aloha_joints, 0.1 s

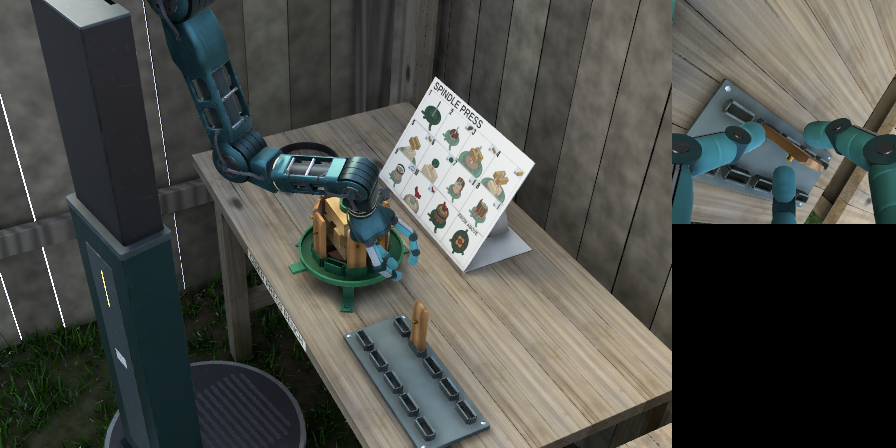R joints 68 11 94 22 -109 23, 292 -383 172, 30 -47 -83, -10 -88 47, 34, tips 0 -25 153, 22 13 153, -22 13 152. Torso joints 835. Base. Camera -620 -1279 1302, 50 60 -63, 77 -64 1
[1.188, 0.196, 1.639, 0.378, -1.897, 0.403, 0.23, 0.000, -0.025, 0.153, 0.022, 0.013, 0.153, -0.022, 0.013, 0.152, 0.835, 0.000, 0.000, 0.000]

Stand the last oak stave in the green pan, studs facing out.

[1.239, 0.266, 1.527, 0.540, -1.803, 0.799, 0.23, 0.000, -0.025, 0.153, 0.022, 0.013, 0.153, -0.022, 0.012, 0.152, 0.835, 0.000, 0.000, 0.000]
